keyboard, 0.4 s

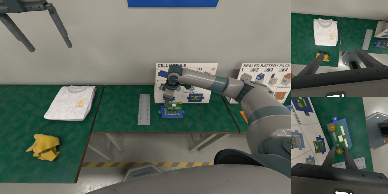R 147 635 437, 0 100 0, -44 0 -90, 34. L -379 234 435, 0 100 0, 98 0 22, 128. Base. Camera 1534, 0 79 61, 100 0 0

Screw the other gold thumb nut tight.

R> q49
